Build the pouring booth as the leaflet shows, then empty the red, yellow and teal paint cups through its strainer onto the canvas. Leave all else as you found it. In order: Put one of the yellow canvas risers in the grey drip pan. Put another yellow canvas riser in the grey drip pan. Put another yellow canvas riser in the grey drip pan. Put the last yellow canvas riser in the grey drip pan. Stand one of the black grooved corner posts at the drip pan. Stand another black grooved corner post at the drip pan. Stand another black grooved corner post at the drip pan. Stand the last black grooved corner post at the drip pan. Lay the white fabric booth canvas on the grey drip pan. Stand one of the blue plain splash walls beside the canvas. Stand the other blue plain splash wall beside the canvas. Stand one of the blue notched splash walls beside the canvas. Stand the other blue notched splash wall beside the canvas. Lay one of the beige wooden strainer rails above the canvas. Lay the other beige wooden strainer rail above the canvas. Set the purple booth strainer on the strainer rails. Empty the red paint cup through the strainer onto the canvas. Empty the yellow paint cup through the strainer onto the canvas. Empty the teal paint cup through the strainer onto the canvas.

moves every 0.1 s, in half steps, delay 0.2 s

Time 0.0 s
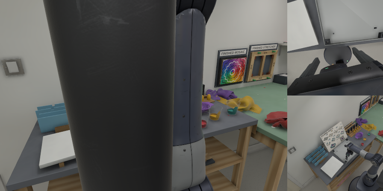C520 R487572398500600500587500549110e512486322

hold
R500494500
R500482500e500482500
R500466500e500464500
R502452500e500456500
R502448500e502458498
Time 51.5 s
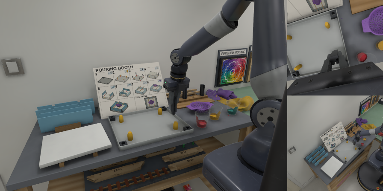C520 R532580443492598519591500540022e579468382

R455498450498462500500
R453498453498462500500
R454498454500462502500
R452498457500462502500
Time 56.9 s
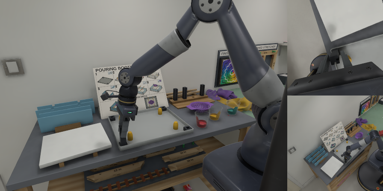C520 R475593399480598493466500594038e547480380

R558450545500518500500
R576476560500524500500
R586494568500530500500
R590498571500530500500
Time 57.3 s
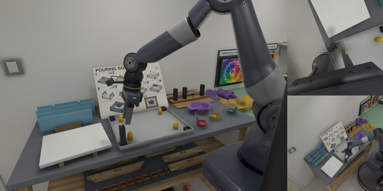C520 R482581405480598494474500597042e557475379

R590498571500530498500
R588498571502530498500
R587500574502530500500
R585498576500530500500
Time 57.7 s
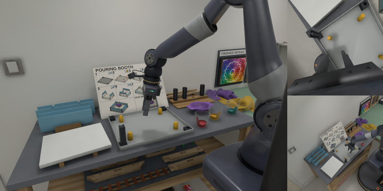C520 R500580420479598498496501600042e568471382

R586498578500530498500
R584500579502528498500
R582500579502528500500
R582498579500528500500
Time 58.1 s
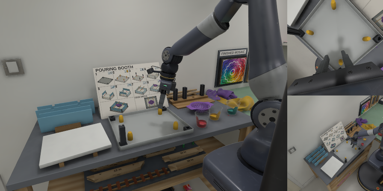C520 R519579436479598503518501598042e575470384

R580498581500528498500
R577500584502528498500
R577500584502528500500
R575498584502528500500
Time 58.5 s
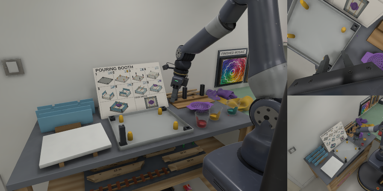C520 R536579454481598507539501592042e580470390

R573498587500528498500
R573500587500528498500
R573500587502528500500
R571498587502526500500
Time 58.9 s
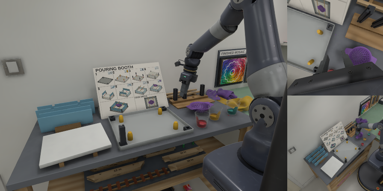C520 R553579472483598511557501582042e583473399

R569498588502526500500
R567498588502526500500
R566498590500526500500
R566498590500526500500
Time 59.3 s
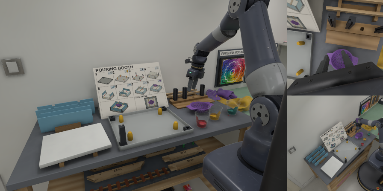C520 R568579492486598514573501568042e587479411

R566500590502526498500
R566498590502526498500
R566498590502526500500
R563498587502524500500
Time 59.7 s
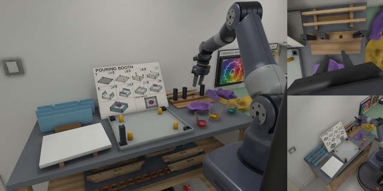C520 R583579512489598517585500553042e592488424

R552506571502520500500
R535520548502514500500
R517520523
R506510507500502500500
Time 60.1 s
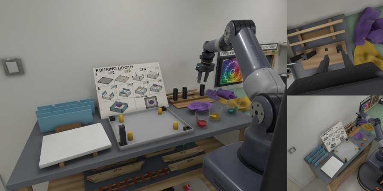C520 R596580530493598518593500537042e597503437

hold
hold
R500498498502500500500
hold
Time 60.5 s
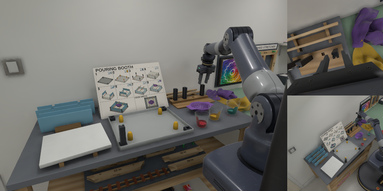C520 R598583533493598518594500534042e598507440

hold
R500512498
R500526498
R500536498502500500500
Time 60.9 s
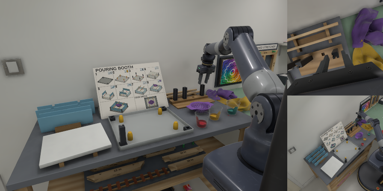C520 R598583533493598519594500534042e598507439

R502536498
R502532498
R502526498
R500514498
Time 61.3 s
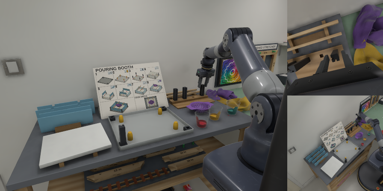C520 R598590533494598520594499534042e598508440

hold
hold
R502498498500500500460
R502498498500500500460
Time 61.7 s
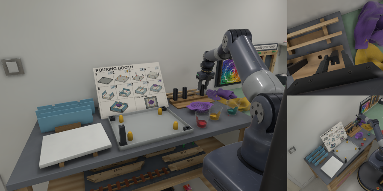C520 R598594533494598520594499534042e598510441

R500498498500500500460
hold
hold
hold
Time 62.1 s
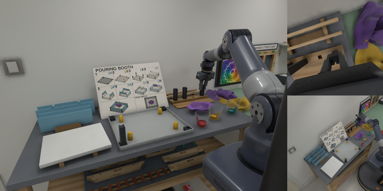C520 R598594533494598520594499534022e598510441

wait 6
R499474496
R494452489500504500500
R478450472500516500500
R460464453500528500500
R451474443500534500500
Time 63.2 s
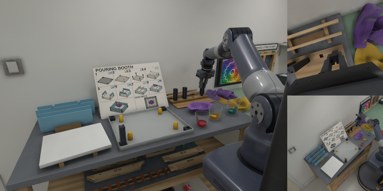C520 R598589532494598520594499533021e597507439

R451480441500536500500
R451482441500536500500
R452484438500536500500
R456486434500536502500
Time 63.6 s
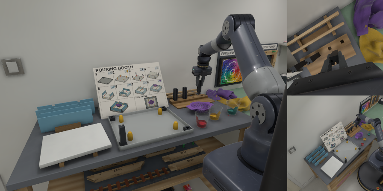C520 R588583521499598521600499509021e591495430

R457488431500536502500
R456490425498536500500
R457492423498536500500
R460494418500536500500
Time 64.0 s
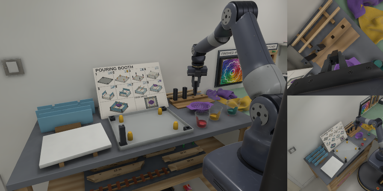C520 R578580508504598521598500482021e586485420

R462496414500536500500
R463498410500536502500
R465500409498536502500
R466498405498536500500
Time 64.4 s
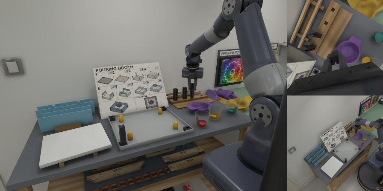C520 R568579490510598519590499456021e582478409

R467498403498536500500
R469498400500536500500
R471500400500534500500
R472500397498534500500
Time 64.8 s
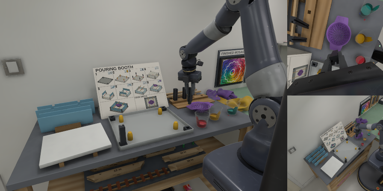C520 R560579470514598516575500434021e579473397

R474500397498534502500
R474498397500532502500
R475500399498532500500
R477510411498528500500
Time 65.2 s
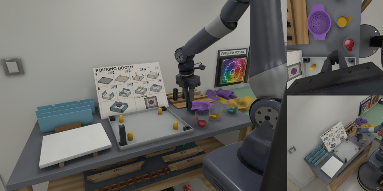C520 R554579447518598512556500417021e580469385

R481520426498524500500
R488530453498516500500
R496536478
R499526496
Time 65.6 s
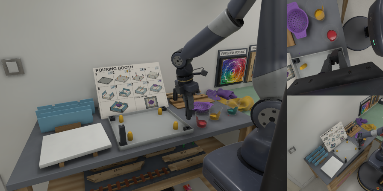C520 R549581428520598508537500407021e580467378

R502508500
hold
hold
hold
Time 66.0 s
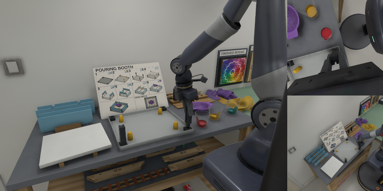C520 R548587425521598507534499406021e577468380

hold
R500500502
hold
R502500502
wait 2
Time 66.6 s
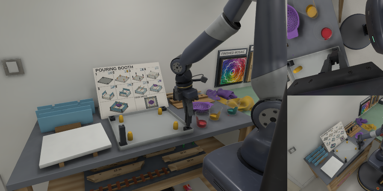C520 R548587426520598507534499406021e577468380

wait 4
R502508500
R502516502
R500522502
R500522500
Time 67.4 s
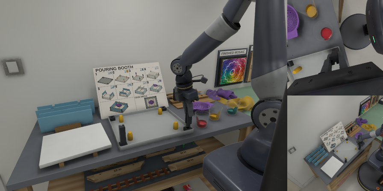C520 R549588426521598507535499406021e577468380

R502520500
R502518500
hold
hold
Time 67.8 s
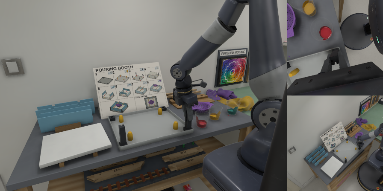C520 R548593426521598507535499406021e574469383

hold
R502500500500500500517
hold
hold
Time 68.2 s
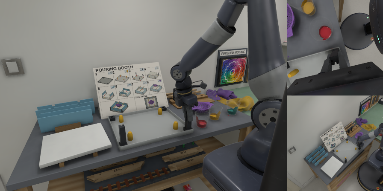C520 R548593426520598507534499406023e573470384

hold
R502486500
R502460500
R500434512500500502504
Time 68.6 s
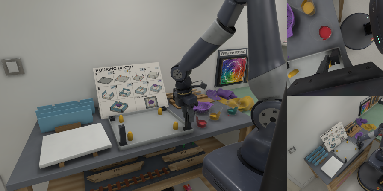C520 R549593426521598507534499406038e573470384

R501420533
R502430559498500502500
R501460584497500505500
R500486600497500507500
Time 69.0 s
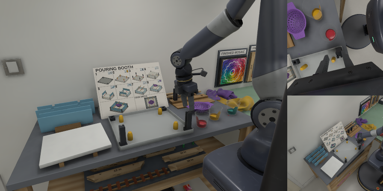C520 R548579431519598507535500406042e580467378

R502498608497500507500
R502504606499500506500
R502506606499500506500
R502506606500500508500
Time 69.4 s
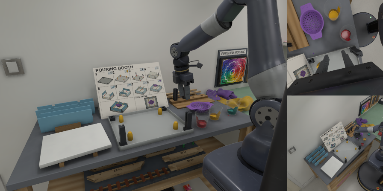C520 R548576453515599504534499406042e578470388

R502504606500500508500
R502504606499500506500
R502504606499500506500
R501504604497500507500
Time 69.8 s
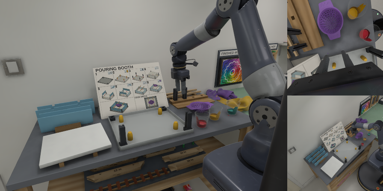C520 R549577476509600503534499406042e574477404

R501504604497500507500
R501506604500500508500
R503504602500500508500
R501510584499500506500
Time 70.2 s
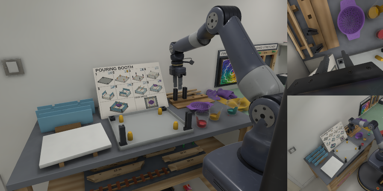C520 R549578499504600500534499406042e573490421

R501522553
R501522524
hold
hold
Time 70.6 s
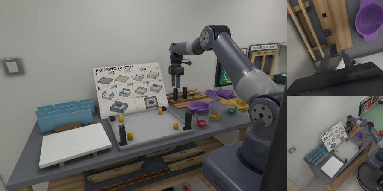C520 R549582514501600499534499406042e572505435

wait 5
R502498498
hold
hold
R502512498
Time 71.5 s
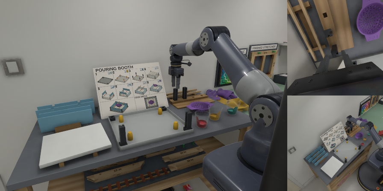C520 R549583515501600500534499406042e572506435

R502526498500502502500
R502536500
R502538500
R502534498
R500526498
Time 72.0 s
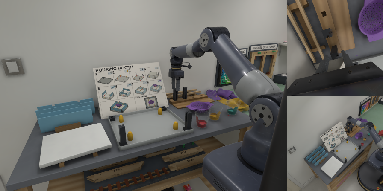C520 R549588515500600500534500406042e572507436

R502514498
hold
hold
R500498498500500500460
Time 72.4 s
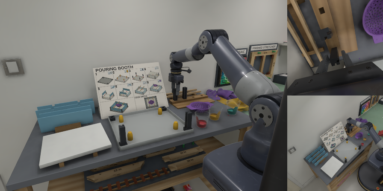C520 R549594515500600500534500406042e571509437

R500498498500500500460
R502498500500500500463
hold
hold
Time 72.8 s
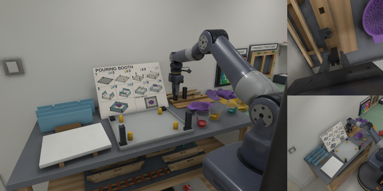C520 R549594515500600500534500406028e571509437

hold
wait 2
R499476496
R496452493
R480440473
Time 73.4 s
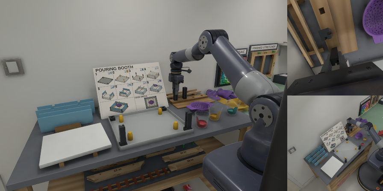C520 R549594515500600499534499406022e572509437

R464444452
R455456440
R452470438
R456486444
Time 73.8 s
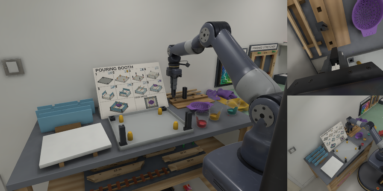C520 R543582508500600500534500406022e570502432

R461494449
R463498450
R461500449
R465510452
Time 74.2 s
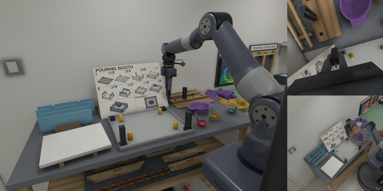C520 R534579496500600500534500406022e567494424

R471520461
R483530475
R494534489
R499522496
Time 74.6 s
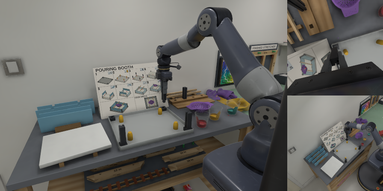C520 R526583487500600500533500406022e564491419

R502506500
hold
hold
hold
hold
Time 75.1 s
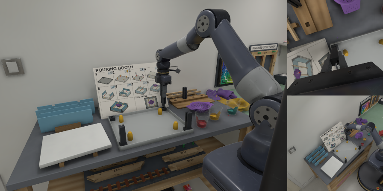C520 R526587487500600500534500406022e563492419

hold
R502506498
R500516498
R500520498
R502518498
R502518498
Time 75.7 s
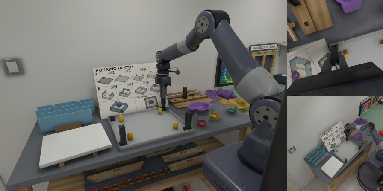C520 R526589487500600500534500406022e562493420

R502518498
hold
hold
R502498498
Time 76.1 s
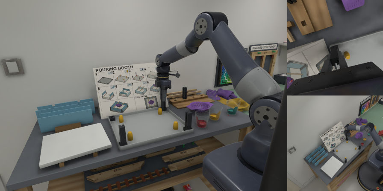C520 R526593487500600500534500406022e561494421

hold
R502498498500500500516
hold
R502498500
hold
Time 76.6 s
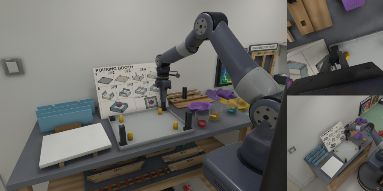C520 R526593486501600500534500406030e561494421

R502494500
R502474500
R504452501500500500504
R519438510500500498500
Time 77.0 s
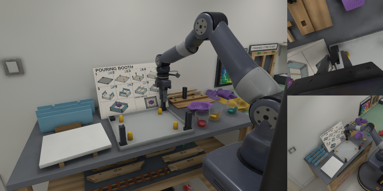C520 R526593487501600500534500406038e561494421

R536440525501500496500
R556458545503500493500
R574480560504500489500
R579494567504500489500
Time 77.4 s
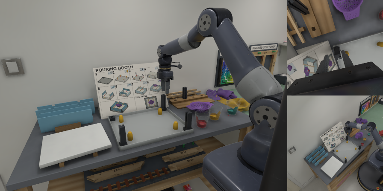C520 R531580491503600501534500406042e564491419

R582498569506500489500
R581500567506500489500
R581498565504500489500
R579496565504500489500
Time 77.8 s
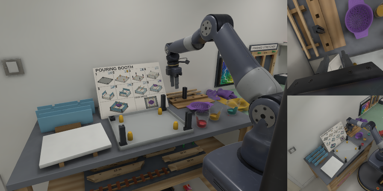C520 R548579506511599504534500406042e569496426

R573500558504498489500
R551512540504498491500
R529522523503500495500
R512518508
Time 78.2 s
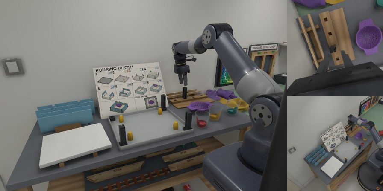C520 R564580519518598506534499406042e574504434

hold
hold
hold
R500512500
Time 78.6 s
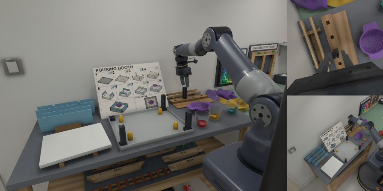C520 R566583521520598507534500406042e575506437

R500528500
R500538498
R500538498
R502534498
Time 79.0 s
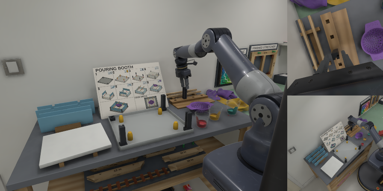C520 R566587521520598507534500406042e575507437

R502528498
R502514498
R502504498
hold
